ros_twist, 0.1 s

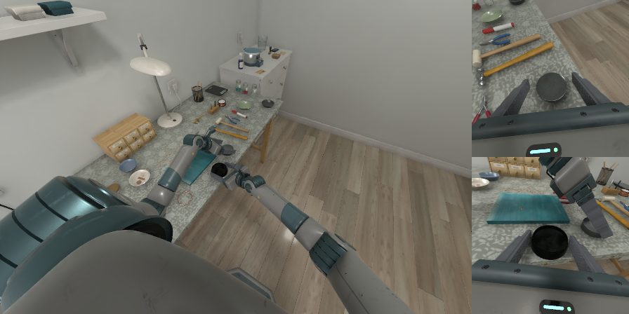R 532 390 19, 22 87 -44, 97 -24 0, 88. L 679 440 38, 73 -18 -65, -24 -97 0, 100. Camera 121 43 733, 56 34 -76, 52 -86 0

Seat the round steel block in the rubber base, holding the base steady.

right_twist: {linear: {x: 0.000, y: 0.000, z: 0.000}, angular: {x: 0.00, y: 0.00, z: 0.00}}
right_gripper: {position: 0.088}
left_twist: {linear: {x: 0.004, y: -0.001, z: -0.013}, angular: {x: 0.00, y: 0.00, z: 0.00}}
left_gripper: {position: 0.100}
